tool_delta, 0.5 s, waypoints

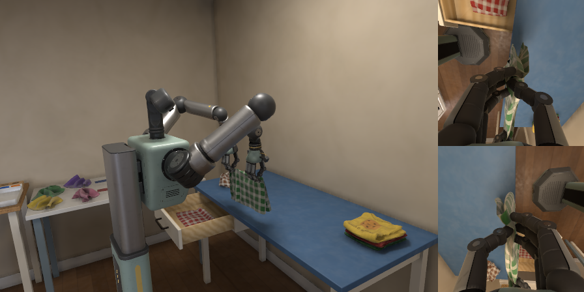R 165 446 1334, 5 100 6, -85 7 -52, 0, tips 0 -4 141, 23 7 144, 0 14 146, -23 7 145. L 50 445 1515, 7 100 1, 85 -7 53, 1, tips 0 3 142, 23 -1 143, 0 -16 147, -23 -7 145. Base. Camera 1559, -1 21 98, 100 5 0

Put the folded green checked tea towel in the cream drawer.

R503497502500500501499t500514492i500495498m500487495r500493497 L500504502500500500499t500484491i500503498m500516493r500509496 B466507493
